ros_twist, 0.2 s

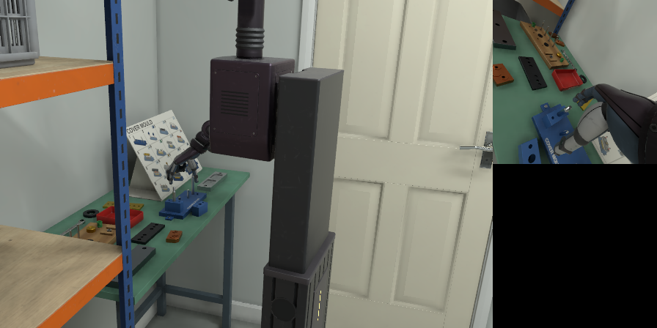R 405 -311 126, -2 1 -100, 83 56 0, 74, tips 12 -4 105, 20 83 105, 6 83 105, -8 34 55, -18 33 50. Base. Camera -370 1015 663, 36 -88 -30, -92 -39 4

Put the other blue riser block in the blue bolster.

twist: {linear: {x: -0.037, y: -0.025, z: 0.004}, angular: {x: 0.00, y: -0.02, z: 0.68}}
gripper: {position: 0.074}
thumb: {thumb_x: 0.000, thumb_y: 0.000, thumb_z: 0.000}
index: {index_x: 0.000, index_y: 0.000, index_z: 0.000}
middle: {middle_x: 0.000, middle_y: 0.000, middle_z: 0.000}
ring: {ring_x: 0.000, ring_y: 0.000, ring_z: 0.000}
little: {little_x: 0.000, little_y: 0.000, little_z: 0.000}
cmd_vel: {linear: {x: 0.000, y: 0.000}, angular: {z: 0.00}}
